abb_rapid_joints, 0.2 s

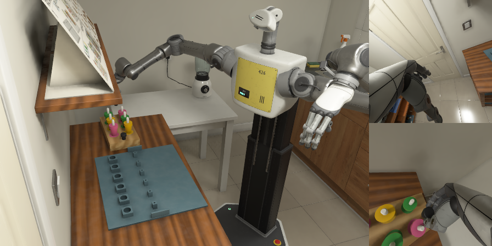R joints -21 88 1 95 62 -64 84, 405 -773 1045, -2 23 -97, 25 -94 -22, 26, tips 15 30 134, 26 73 135, 7 72 135, -11 47 60. L joints 29 93 12 117 91 -93 36, 510 482 1426, 0 0 -100, -100 0 0, 104, tips 9 10 133, 25 -112 135, 7 -113 135, -11 -113 131. Torso joints 880. Base. Camera 1328 794 1901, -60 -63 -49, -73 68 2
T_ROB_R: MoveAbsJ [-20.9,87.6,0.8,94.8,61.9,-64.4,84.1], vmax, fine, tool0;
T_ROB_R: g_MoveTo 26.0;
T_ROB_R: Set_thumb [15.2,30.0,133.7];
T_ROB_R: Set_index [26.2,72.7,135.2];
T_ROB_R: Set_middle [6.8,71.8,135.1];
T_ROB_R: Set_ring [-10.6,46.9,60.2];
T_ROB_L: MoveAbsJ [29.2,92.9,12.0,117.3,91.1,-93.0,35.7], vmax, fine, tool0;
T_ROB_L: g_MoveTo 103.7;
T_ROB_L: Set_thumb [8.8,9.9,133.1];
T_ROB_L: Set_index [24.9,-112.5,134.8];
T_ROB_L: Set_middle [6.5,-112.6,135.3];
T_ROB_L: Set_ring [-11.4,-113.3,131.3];
Set_torso [879.9];
Set_base [0.0,0.0,0.0];

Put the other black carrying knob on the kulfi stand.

T_ROB_R: MoveAbsJ [-10.1,83.8,-8.0,84.6,61.1,-66.8,83.4], vmax, fine, tool0;
T_ROB_R: g_MoveTo 11.2;
T_ROB_R: Set_thumb [16.3,47.4,129.3];
T_ROB_R: Set_index [24.6,62.4,132.4];
T_ROB_R: Set_middle [6.5,62.5,131.9];
T_ROB_R: Set_ring [-10.6,47.0,60.2];
T_ROB_L: MoveAbsJ [29.3,92.9,12.0,117.3,91.1,-93.1,35.7], vmax, fine, tool0;
Set_base [-0.1,0.0,0.0];
